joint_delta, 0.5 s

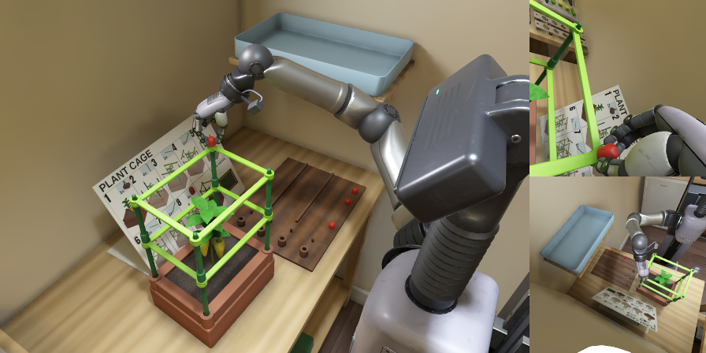R joints 113 51 95 81 -78 -77 -1, 563 -176 1139, 0 0 -100, 83 56 1, 11, tips 13 28 105, 20 52 105, 5 51 105, -9 37 47. Torso joints 738. Base. Camera 87 392 1657, 39 -65 -65, -85 -52 1

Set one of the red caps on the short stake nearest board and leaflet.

R500500500500500500500503t500498500i500502500m500502500r500500500
